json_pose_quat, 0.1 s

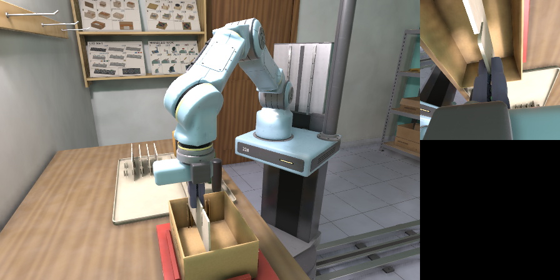R 696 208 144, 1 0 -100, 87 -50 0, 2. Camera 996 536 427, -68 -66 -33, -69 72 -2
{"arm": {"position": [0.696, 0.208, 0.144], "rotation": [0.000, -0.866, -0.500, -0.004], "gripper": 0.002}}

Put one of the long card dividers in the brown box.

{"arm": {"position": [0.696, 0.208, 0.137], "gripper": 0.000}}
